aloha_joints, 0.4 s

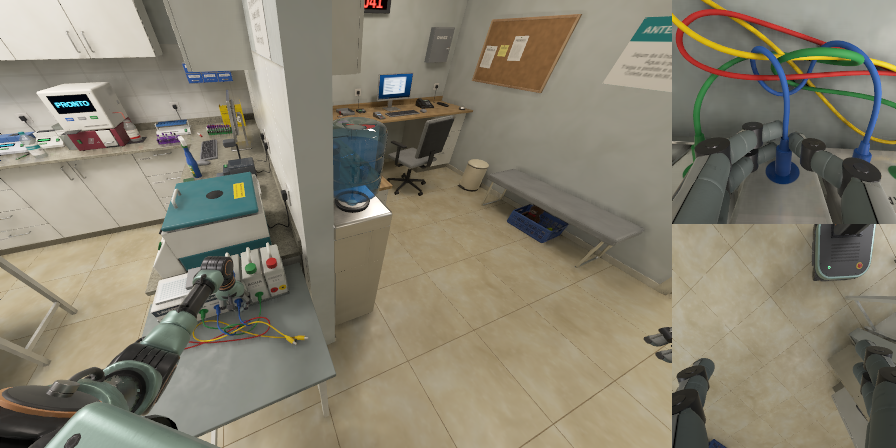R joints 16 93 108 -82 104 109, 394 -488 1302, 0 0 -100, 0 100 0, 126, tips 0 -75 146, 12 74 147, -12 74 147. L joints 15 31 64 31 -82 -67, 468 489 874, 0 0 -100, -59 81 0, 4, tips 0 11 144, 12 -8 145, -12 -12 146. Torso joints 883. Base. Head 15 40. Camera 134 21 1655, 74 20 -64, 26 -97 0
[0.257, 0.547, 1.119, 0.536, -1.437, -1.173, 0.03, 0.000, 0.011, 0.144, 0.012, -0.008, 0.145, -0.012, -0.012, 0.146, 0.272, 1.626, 1.889, -1.431, 1.812, 1.899, 1.00, 0.000, -0.075, 0.146, 0.012, 0.074, 0.147, -0.012, 0.074, 0.147, 0.883, 0.000, 0.000, 0.000, 0.263, 0.697]

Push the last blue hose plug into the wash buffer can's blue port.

[0.252, 0.551, 1.131, 0.541, -1.441, -1.170, 0.23, 0.000, 0.025, 0.146, 0.012, -0.021, 0.146, -0.012, -0.021, 0.147, 0.293, 1.598, 1.890, -1.450, 1.840, 1.902, 1.00, 0.000, -0.075, 0.146, 0.012, 0.074, 0.147, -0.012, 0.074, 0.147, 0.883, 0.000, 0.000, 0.000, 0.262, 0.697]
